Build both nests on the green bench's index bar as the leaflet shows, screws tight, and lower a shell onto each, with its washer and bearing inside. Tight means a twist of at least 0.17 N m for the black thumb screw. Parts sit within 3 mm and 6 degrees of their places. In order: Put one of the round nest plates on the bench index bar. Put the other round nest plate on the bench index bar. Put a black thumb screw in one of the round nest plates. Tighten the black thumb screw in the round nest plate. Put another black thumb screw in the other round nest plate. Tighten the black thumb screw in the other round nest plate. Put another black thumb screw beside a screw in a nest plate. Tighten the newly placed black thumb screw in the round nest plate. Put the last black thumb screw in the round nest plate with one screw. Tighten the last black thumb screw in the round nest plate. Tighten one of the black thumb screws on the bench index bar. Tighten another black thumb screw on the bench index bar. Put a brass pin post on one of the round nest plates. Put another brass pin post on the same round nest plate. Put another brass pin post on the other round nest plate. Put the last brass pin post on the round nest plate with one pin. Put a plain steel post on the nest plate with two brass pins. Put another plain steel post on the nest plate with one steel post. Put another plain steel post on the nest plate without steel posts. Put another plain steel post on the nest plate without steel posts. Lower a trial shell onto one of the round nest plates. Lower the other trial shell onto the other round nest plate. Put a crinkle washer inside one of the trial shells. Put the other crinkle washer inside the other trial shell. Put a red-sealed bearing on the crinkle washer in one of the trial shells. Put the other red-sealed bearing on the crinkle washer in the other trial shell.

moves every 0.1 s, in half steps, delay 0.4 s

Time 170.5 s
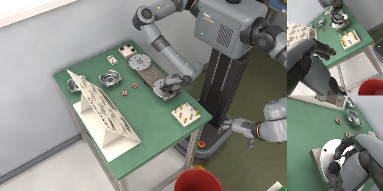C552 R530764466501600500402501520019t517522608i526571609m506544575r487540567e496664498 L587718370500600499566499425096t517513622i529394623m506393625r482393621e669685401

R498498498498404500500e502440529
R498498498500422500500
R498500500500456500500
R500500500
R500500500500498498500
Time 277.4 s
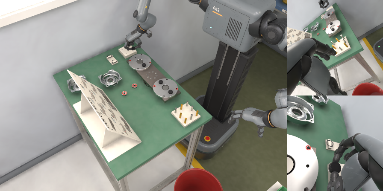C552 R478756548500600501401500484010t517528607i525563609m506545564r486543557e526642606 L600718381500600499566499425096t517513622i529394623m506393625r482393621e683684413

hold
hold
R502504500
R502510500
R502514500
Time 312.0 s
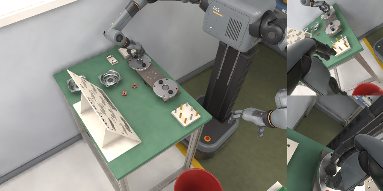C552 R481760538503600500594497534031t517524623i526571624m506571624r487540567e506686590 L600718381500600499566499425096t517513622i529394623m506393625r482393621e683684413

Rt501505500i500501500m500501500
R499508504502504498500m500501500
R499508504502526498500t501506500
R501508504500552498500t501506500
R503508506500574498500t502506500
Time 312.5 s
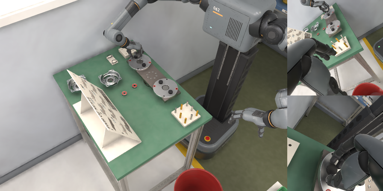C552 R481760539503600500594497534023t516526624i525567625m506565625r487540567e506686589 L600718381500600499566499425096t517513622i529394623m506393625r482393621e683684413

R503508508500586498500t503507500
R503508508500590498500t503502499
R503508508500592498500t504511496i500496499m500495498r500500499
R505508507500592498500t506521493i499491498m500491497r500500497
R507506507500590498500t507527489i499488496m500488495
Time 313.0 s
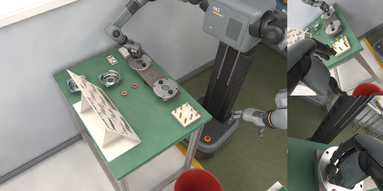C552 R481760538502600499600498493020t514531624i525569624m506566625r487540567e509685594 L600719381500600500566500425096t517513622i529394623m506393625r482393621e683684413

R509504505498580498500t508525491i499488497r500500497
R509504505498566498500t511524491i499488497r500500497
R508504503500540498500r500500497
R506504503500516498500t515523492r500500497
R506504503t516523491m500492497r500500497
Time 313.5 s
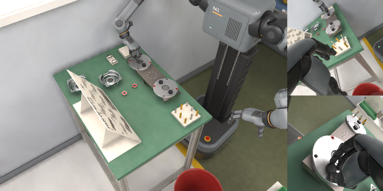C552 R481761539500600498563498422011t508536622i525566624m506561623r487540564e518676607 L600718381500600500566499425096t517513622i529394623m506393625r482393621e683684413

hold
Rt512518495i499492498m500494498
Rt503506499i500497499m500499500r500500501
Rt498499500i500499500m500503501
Rt499498500i500501500m500504501
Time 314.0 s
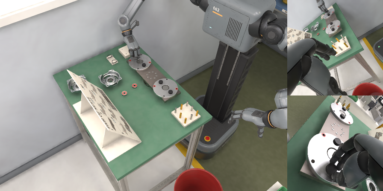C552 R481761539500600497543497410009t507537622i525566624m506560622r487540559e522669611 L600718381500600499566499425096t517513622i529394623m506393625r482393621e683684413

Rt500498500i500501500m500504501
Rt501497500i500502500m500505501
Rt503492501i501506500m500508501r500500501
Rt508486501i501509500m500511501r500500504
Rt509486502i501510500m500509501r500500505
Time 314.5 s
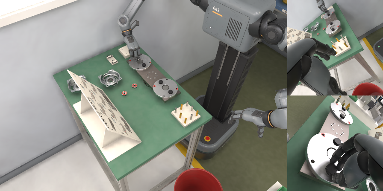C552 R481761539500600497543497410012t505535622i525567624m506560622r487540560e522669611 L600718381500600499566499425096t517513622i529394623m506393625r482393621e683684413

Rt511487501i500503500m500503501r500500505
Rt510491501i500498500
Rt504499501i500498501r500500502
Rt500504500i500496500
Rt498506500i500499500m500498500
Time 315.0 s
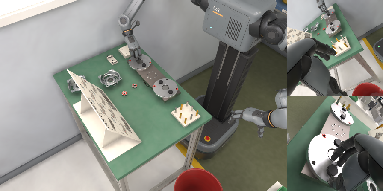C552 R482761539500600497543497410035t513523623i526577624m506572624r487540564e522668611 L600718381500600499566499425096t517513622i529394623m506393625r482393621e683684413

Rt499515497i499493498m500493498r500500498
Rt501523495i499490498m500489497r500500497
Rt501521495i499490498m500490497
Rt501515496i499491498m500496499r500500497
Rt500510498i499493499m500499500r500500497
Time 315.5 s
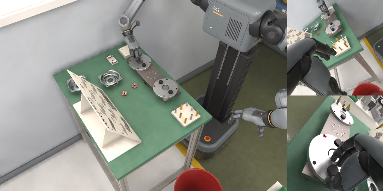C552 R482761539500600497543497410034t518522623i526573625m506571624r487540567e522669611 L600718381500600499566499425096t517513622i529394623m506393625r482393621e683684413

R502500498t500504499i500496500m500502501
R502490500t500502500i500497500r500500497
R503480496498494500500t499500500i500499500m500503501
R513470480500466500500t499496501m500505501r500500506
R523468465500438500500r500500506
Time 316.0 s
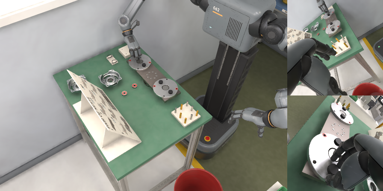C552 R481761540500600497542497409027t518526623i526573625m506565623r487540562e522668611 L600718381500600499566499425096t517513622i529394623m506393625r482393621e683684413

R524480457500422500500r500500506
R524494455500414498500
R525500453502412498500
R527504453502414500500
R529514453502420502500
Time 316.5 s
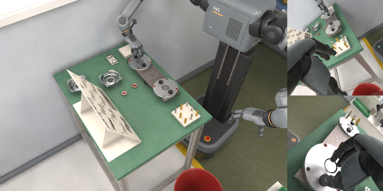C552 R485755535501600497568497427031t517523624i526571625m506571624r487540565e519670609 L600718382500600499566499425096t517513622i529394623m506393625r482393621e683684413

R526522457502430500500
R516524474500456500500
R505524491i500499500
R502516502
hold
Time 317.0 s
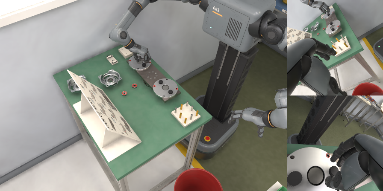C552 R492757522503600499600497495032t516523624i526572625m506571624r487540567e508687593 L600718381500600499566499425096t517513622i529394623m506393625r482393621e683684413

hold
Rt502500500
Rt502504500i500498500m500498500
R500508502t501506500i500495500m500495500
hold
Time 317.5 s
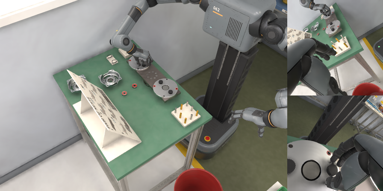C552 R493760520502600499600498508032t515522624i526571625m506571624r487540567e506691587 L600718382500600499566499425096t517513622i529394623m506393625r482393621e683684413

Rt501506500i500495500m500495500
R504510503t501507499i500500499m500495500
Rt501507499i500501500m500498500
R502510502t501508499i500501500m500501500
hold
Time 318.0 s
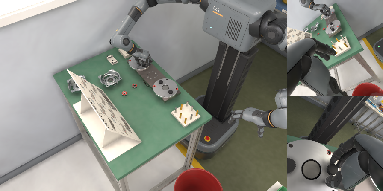C552 R493760520502600499600498508026t516524624i525567625m506567624r487540567e506691587 L600718381500600499566499425096t517513622i529394623m506393625r482393621e683684413

R502508502501504496500
R502508502500524498500t501506500
R504508503502546498500
R503508505500564498500t501506500
R503510505500576498500t502505498i500497499m500498499
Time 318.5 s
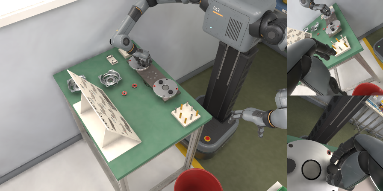C552 R493760520502600499600498508022t516528624i525568625m506566625r487540567e506691587 L600718381500600499566499425096t517513622i529394623m506393625r482393621e683684413

R503510506500580498500t504515495i499492498m500493497r500500498e536484559
R505508507500582498500t506524491i499488497m500488496r500500497
R505508505500582498500t508527490i499487496m500489496
R506506503498580498500i499487496m500492497r500500497
R506506503498572498500r500500497
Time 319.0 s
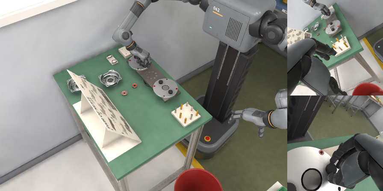C552 R493760520501600499591499458018t513531623i525567624m506565624r487540567e510688595 L600718381500600500566500425096t517513622i529394623m506393625r482393621e683684413

R506506503498558498500t514524491m500491497r500500497
R504506503500536498500t516524491m500491496r500500497
hold
Rt517523491i499488496m500494497r500501497
R508504503
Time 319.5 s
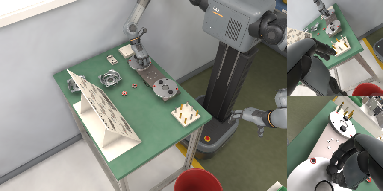C552 R494761520499600498544498410011t506536621i525564624m506562623r487540562e519678608 L600718381500600499566499425096t517513622i529394623m506393625r482393621e682684413

Rt513517494i499491497m500496498
Rt504506498i500497499m500499499r500499501
Rt499499500i500501500m500501500
Rt500499500m500501500
Rt501498500i500502500m500502500r500500501
Rt502498500i500503500m500503500
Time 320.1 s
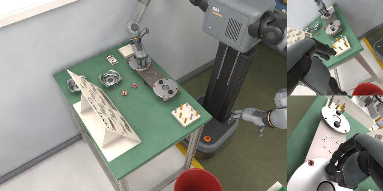C552 R493761520499600497534498406009t508537621i525565624m506559622r487541558e521674610 L600718381500600499566499425096t517513622i529394623m506393625r482393621e683684413

Rt503492501i501507501m500507501r500500502
Rt508487502i501510501m500510502r500500504
R504504503t509486502i501511501m500509502r500500505
Rt511487502m500504501r500500505
Rt510491502i500499500
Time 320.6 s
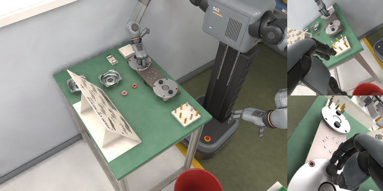C552 R493761520500600498534498406014t505534621i525567623m506562622r487540560e521674610 L600718381500600499566499425096t517513622i529394623m506393625r482393621e683684413

Rt504500501i500498500r500500502
Rt500503500i500495500
Rt499502500i500498500m500501501
R500502502t499510499i500497500m500497500r500500499
R500492502t501518496i500493499m500493498r500500497
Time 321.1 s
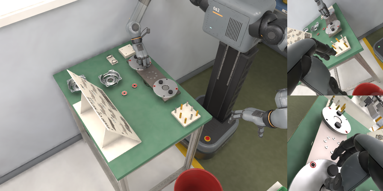C552 R494761520500600498534498406039t518518623i526576625m506571624r487540566e521674610 L600718381500600499566499425096t517513622i529394623m506393625r482393621e683684413

R503480496500498500500t502523494i499490498m500489497
R518470472498478500500t501497501i500499500m500503501r500500501
R533470448500454500500t499488503
R541480433500436500500
R542492429500424498500i500502501
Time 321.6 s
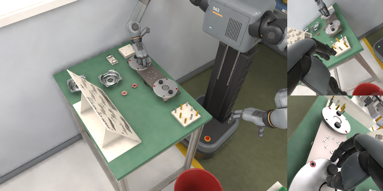C552 R494760521500600498534498406021t517530622i526570624m506566623r487540565e521673610 L600718381500600499566499425096t517513622i529394623m506393625r482393621e683684413

R540498429500420498500
R542500431500420500500
R544502431500422500500
R546504430500424498500
R544512431500432500500
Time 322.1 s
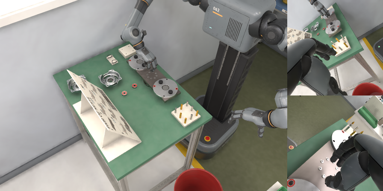C552 R503755506502600498577497436032t517523624i526571625m506571625r487540566e513685600 L600718381500600499566499425096t517513622i529394623m506393625r482393621e683684413

R538522441500448500500
R523526465500472500500
R508524489500490500500
R500514502
hold
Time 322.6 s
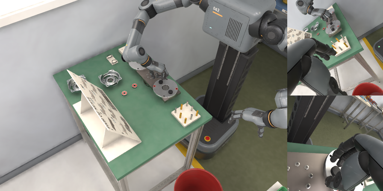C552 R515757487503600499600497499032t517522624i526571625m506571625r487540566e503699569 L600718381500600499566499425096t517513622i529394623m506393625r482393621e683684413

hold
hold
R499508504t501504500i500496500m500497500
R499510504t501506500i499494500m500495500
Ri499493500m500495500
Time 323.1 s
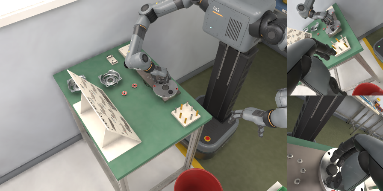C552 R517760484503600500600497508032t516523623i526571625m506571625r487540566e503702561 L600718382500600499566499425096t517513622i529394623m506393625r482393621e683684413

R501510504m500495500
Rt501506500i500499499m500495500
Rt501506500i500499499m500495500
Rt501507499m500500499
R499512504500506498500t501508499
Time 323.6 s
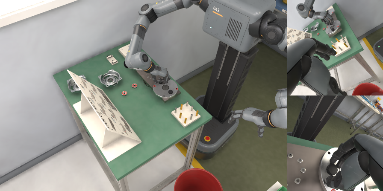C552 R517760484502600499600498508026t516524624i525567626m506566625r487540566e503701561 L600718382500600499566499425096t517513622i529394623m506393625r482393621e683684413

R499512504500524498500t501509499m500500499
R501510504501546496500
R501510506501566496500m500500501
R501510506500576498500t502501500
R503510506500580498500t504510497i500494498m500496498r500500499
R503510506500582498500t507519494i499489497m500490496r500500497
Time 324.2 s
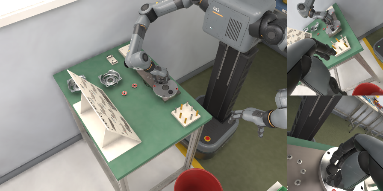C552 R517760484502600499600498501023t515527624i525567625m506565624r487540566e503701564 L600718381500600499566499425096t517513622i529394623m506393625r482393621e683684413

R503510506501584496500t508527490i499485495m500488494e528490573
R505508507499580496500t509525491m500490496r500500497
R503508505498572498500t512524491r500500497
R503506505500560498500t515524492
R503506505500536498500t516523492r500500497
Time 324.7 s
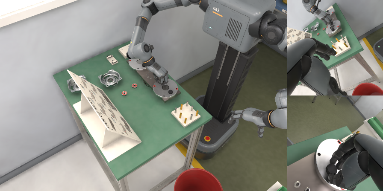C552 R517761484500600498579498439015t512532622i525565624m506562624r487540565e507700581 L600718381500600499566500425096t517513622i529394623m506393625r482393621e683684413

hold
Rt517523492i499487496r500501497
hold
Rt511518494i499490497m500495497
Rt505506499i500496499m500498499r500499501
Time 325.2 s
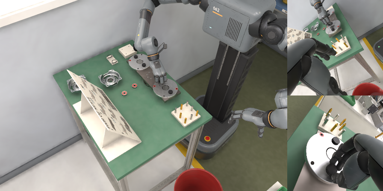C552 R517761484499600497535497406010t507535621i525564624m506560623r487540561e511694592 L600718381500600499566499425096t517513622i529394623m506393625r482393621e683684413

Rt500499500i500501500m500501500
R505506505t501498500m500501500
Rt501498500i500502500m500502500
R503506505500502498500t502497500i500503500m500502500
Rt504492501i501507500m500506500r500500502
Rt508488502i501510501m500509501r500500504
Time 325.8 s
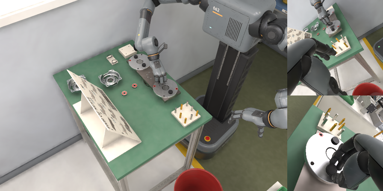C552 R517761484500600496534497406011t506535621i525564624m506561623r487540559e511694592 L600718381500600499566499425096t517513622i529394623m506393625r482393621e683684413

Rt509487503i501511501r500500505
Rt511487503i500505501m500504501r500500505
Rt510489502i500498500
Rt511490502i500495500
Rt503501501i500499500m500501501r500500501
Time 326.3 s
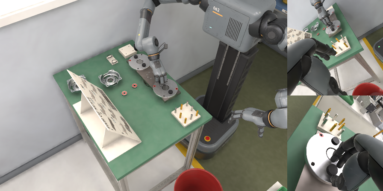C552 R517761484500600496534496406026t509528621i526573624m506569623r487540562e511694592 L600718381500600499566499425096t517513622i529394623m506393625r482393621e683684413

Rt499512499i500499500m500498500r500501500
Rt496513498r500501498
R500494502
R502482498500496500500t499508499i500498500m500497500r500500497
R508470485500470500500t499496501m500502501r500499502
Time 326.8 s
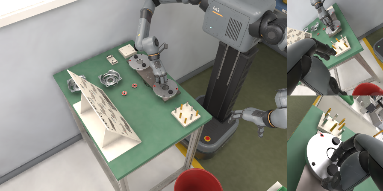C552 R517761484500600496534496406038t521517624i526573625m506571624r487540566e511694592 L600718381500600499566499425096t517513622i529394623m506393625r482393621e683684413

R516470472500440500500m500502501
R521480465500424498500r500500503
R521492463500420498500t500498500
R521498463500418500500
R521500465500416500500
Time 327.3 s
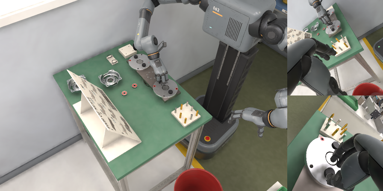C552 R519757483500600497548497412027t517526623i526571625m506570624r487540565e510694591 L600718382500600499566499425096t517513622i529394623m506393625r482393621e682684413

R521502465500418500500
R521506463500420500500
R523514463500424500500
R520520468500434502500
R513524482500460502500
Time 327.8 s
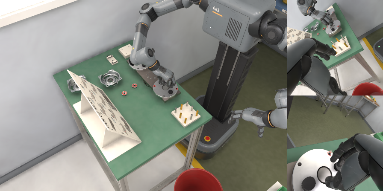C552 R525755473503600498595496470032t517523624i526571625m506571625r487540567e504702566 L600718381500600499566499425096t517513622i529394623m506393625r482393621e683684413

R505524495500486500500
R500516502
hold
hold
hold
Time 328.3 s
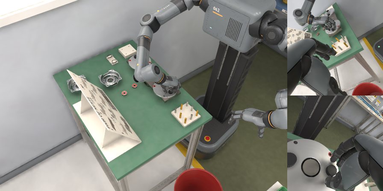C552 R529760465504600501597496524032t517523624i526571625m506571625r487540567e505703540 L600719381500600499566499425096t517513622i529394623m506393625r482393621e683684413

R500510500t501502500i500497500m500497500
Rt500504500i500495500m500495500
R500512502i500495500m500495500
Rt500504500i500495500m500495500
Rt500504500i500499500m500497500
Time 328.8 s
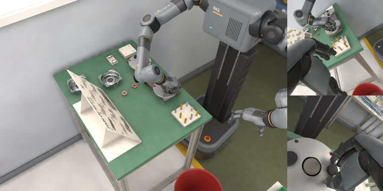C552 R529760465503600500597497524031t517523623i526571625m506571625r487540567e505703540 L600718381500600499566499425096t517513622i529394623m506393625r482393621e683684413

Rt500505500m500500499
Rt500506500
R500512502500504498500
R502512502500522498500t500507500
R502512502501544496500t500507499m500500501
R501512504501560496500t501508499m500501500
R501512504500570498500t502509499
